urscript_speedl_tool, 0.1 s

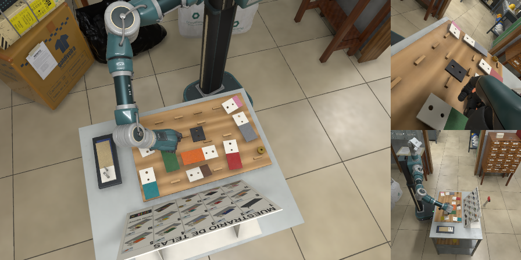R -80 899 363, -2 100 1, 95 2 32, 36, tips 15 11 113, 15 82 114, 6 43 74, -10 40 66, -21 39 60. Base. Camera 946, 3 90 43, 100 -3 0

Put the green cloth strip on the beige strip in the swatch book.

speedl(in_tool([0.001, -0.004, 0.036, 0.00, 0.00, 0.00]), a=5)
rq_move(163)
set_thumb([0.002, -0.014, 0.000])
set_index([0.000, -0.004, -0.021])
set_middle([0.000, 0.000, 0.000])
set_ring([0.000, 0.000, 0.000])
set_little([0.000, 0.000, 0.000])
set_base([0.000, 0.000, 0.00])
